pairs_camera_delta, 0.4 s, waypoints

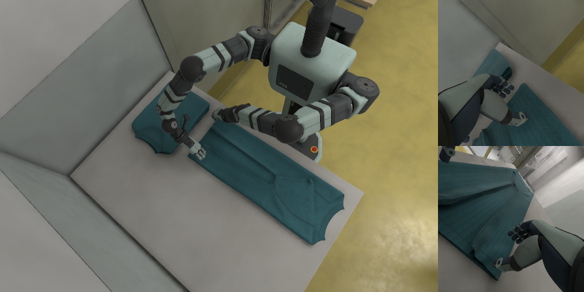R -99 23 1194, 11 37 92, 78 55 -32, 54, tips 13 6 104, 18 72 105, 3 72 105, -10 73 102. L 22 -128 1239, 12 36 92, 77 55 -32, 54, tips 12 -6 104, 18 -73 105, 4 -73 105, -11 -73 102. Base. Camera 1154, -11 -36 -93

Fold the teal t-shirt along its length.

R: position x=+8 y=+14 z=+29 rotation rx=+0.4 ry=+0.4 rz=-0.2 grip=-1 thumb thumb_x=+0 thumb_y=+0 thumb_z=+0 index index_x=+0 index_y=+0 index_z=+0 middle middle_x=+0 middle_y=+0 middle_z=+0 ring ring_x=+0 ring_y=-1 ring_z=+0 | L: position x=+3 y=+18 z=+28 rotation rx=+0.0 ry=-0.3 rz=+0.2 grip=-1 thumb thumb_x=+0 thumb_y=+0 thumb_z=+0 index index_x=+0 index_y=+0 index_z=+0 middle middle_x=+0 middle_y=+0 middle_z=+0 ring ring_x=+0 ring_y=+1 ring_z=+0 | base forward=+0 left=+0 turn_left=+0.0
